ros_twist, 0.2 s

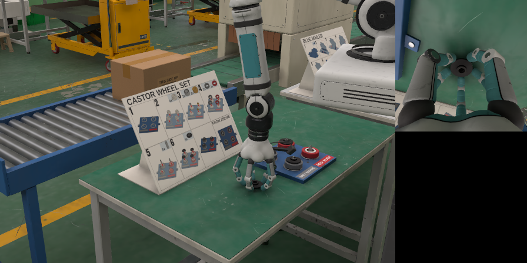R 349 18 15, 0 0 -100, 62 79 0, 47, tips 0 -30 147, 31 -10 146, 19 26 146, -19 26 146, -30 -10 146. Base. Camera -46 1240 722, 40 -83 -39, -90 -44 1

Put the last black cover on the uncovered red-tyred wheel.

twist: {linear: {x: 0.000, y: 0.000, z: 0.000}, angular: {x: 0.00, y: 0.00, z: 0.00}}
gripper: {position: 0.043}
thumb: {thumb_x: 0.000, thumb_y: -0.006, thumb_z: 0.001}
index: {index_x: -0.018, index_y: 0.002, index_z: 0.000}
middle: {middle_x: 0.007, middle_y: 0.006, middle_z: 0.001}
ring: {ring_x: 0.001, ring_y: 0.002, ring_z: 0.001}
little: {little_x: 0.015, little_y: 0.003, little_z: 0.000}
cmd_vel: {linear: {x: 0.000, y: 0.000}, angular: {z: 0.00}}
